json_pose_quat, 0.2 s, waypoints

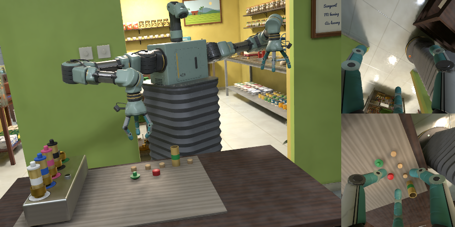R 262 -423 169, -1 0 -100, -7 100 0, 58, tips 0 -37 146, 32 18 146, -32 18 146. L 304 439 338, 0 0 -100, 53 -85 0, 142, tips 0 82 147, 71 -41 147, -71 -41 147. Base. Camera 1424 -1038 561, -80 55 -23, 58 81 -10
{"right": {"position": [0.262, -0.423, 0.169], "rotation": [0.004, 0.033, -0.999, 0.001], "gripper": 0.058, "thumb": [0.000, -0.037, 0.146], "index": [0.032, 0.018, 0.146], "middle": [-0.032, 0.018, 0.146]}, "left": {"position": [0.304, 0.439, 0.338], "rotation": [0.000, -0.961, -0.277, 0.000], "gripper": 0.142, "thumb": [0.000, 0.082, 0.147], "index": [0.071, -0.041, 0.147], "middle": [-0.071, -0.041, 0.147]}, "base": [0.000, 0.000, 0.000]}

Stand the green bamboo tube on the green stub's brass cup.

{"right": {"position": [0.296, -0.364, 0.160], "rotation": [0.003, 0.049, -0.999, -0.001], "gripper": 0.059, "index": [0.033, 0.019, 0.146], "middle": [-0.032, 0.019, 0.146]}, "left": {"rotation": [-0.003, -0.961, -0.277, 0.002]}, "base": [0.000, -0.001, -0.001]}
